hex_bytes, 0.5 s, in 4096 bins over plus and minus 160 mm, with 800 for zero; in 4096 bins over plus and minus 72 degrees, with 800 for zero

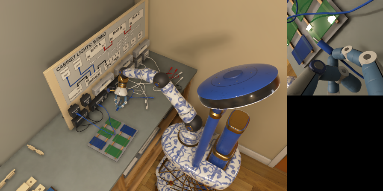R -182 1276 999, -18 82 -55, 26 58 77, 12, tips 0 28 100, 6 0 142, -7 0 142. Base. Camera 1360, 0 76 65, 100 0 0

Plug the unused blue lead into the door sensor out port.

80077284B800800800E9B800800800800800800800800800800800800
